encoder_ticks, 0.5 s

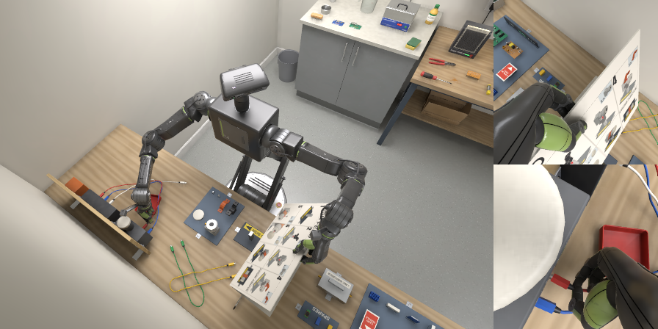R joints 66 30 -71 70 57 -85 135, 604 -187 59, 22 51 -83, 0 -85 -52, 0, tips 17 43 105, 19 51 107, 6 45 63, -10 42 56, -22 41 51. L joints 4 96 26 86 -79 93 -105, 412 503 405, 22 -66 -72, -49 -71 50, 0, tips 22 -46 121, 23 -59 124, 6 -52 122, -10 -43 56, -22 -42 51. Torso joints 437. Base. Camera 680 542 1364, -41 -34 -85, -57 82 -5
2798,2386,1242,2850,2696,1083,3587,0,17,43,105,19,51,107,6,45,63,-10,42,56,-22,41,51,2099,3139,2348,3032,1148,3101,857,0,22,-46,121,23,-59,124,6,-52,122,-10,-43,56,-22,-42,51,437,0,0,2048

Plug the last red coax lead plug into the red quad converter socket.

2806,2365,1244,2806,2696,1093,3566,0,23,70,80,27,24,80,6,45,63,-10,44,56,-21,42,51,2093,3144,2347,3027,1155,3096,855,0,18,-86,87,19,-33,110,4,-34,110,-10,-44,56,-21,-41,52,437,0,0,2048
